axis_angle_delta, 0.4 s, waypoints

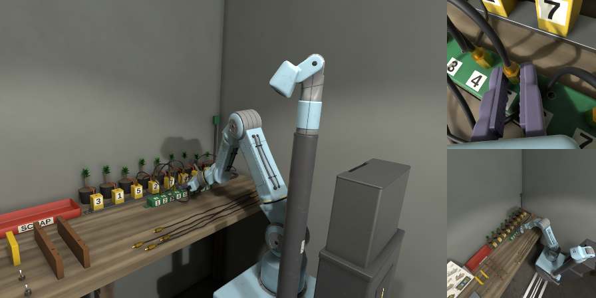R 615 16 46, 72 55 -42, 60 -80 -1, 13. Base. Camera -342 725 510, 68 -69 -23, -70 -71 5

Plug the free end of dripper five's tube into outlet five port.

position: 0.0 0.0 0.0; rotation: 0.51 0.69 0.51 0.2; gripper: 2.3
base: 0.0 0.0 0.0
